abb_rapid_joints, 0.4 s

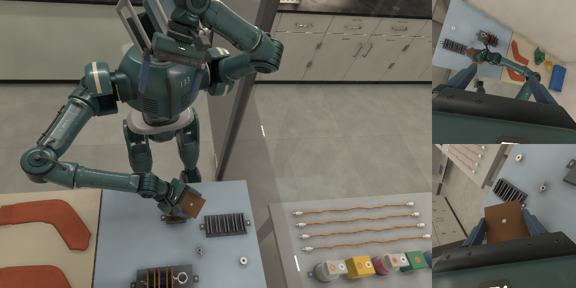R joints 91 38 -102 109 -91 37 37, 458 2 188, 19 65 -74, 59 -68 -44, 75. L joints 138 9 -64 73 -70 103 78, 343 -48 653, 43 -35 -83, -13 -93 33, 110. Torso joints 476. Base. Camera 805 -149 1153, -49 27 -83, 32 94 12
T_ROB_R: MoveAbsJ [90.7,38.0,-101.8,109.2,-90.6,36.9,36.8], vmax, fine, tool0;
T_ROB_R: g_MoveTo 75.4;
T_ROB_L: MoveAbsJ [138.1,8.9,-64.0,73.3,-69.8,102.8,77.8], vmax, fine, tool0;
T_ROB_L: g_MoveTo 110.0;
Set_torso [476.3];
Set_base [0.0,0.0,0.0];

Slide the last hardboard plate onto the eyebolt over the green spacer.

T_ROB_R: MoveAbsJ [90.7,47.2,-103.5,117.6,-93.5,36.1,-3.0], vmax, fine, tool0;
T_ROB_R: g_MoveTo 65.5;
T_ROB_L: MoveAbsJ [138.0,9.0,-64.0,73.5,-69.8,102.7,77.9], vmax, fine, tool0;
Set_torso [477.2];
Set_base [-0.1,-0.1,0.0];
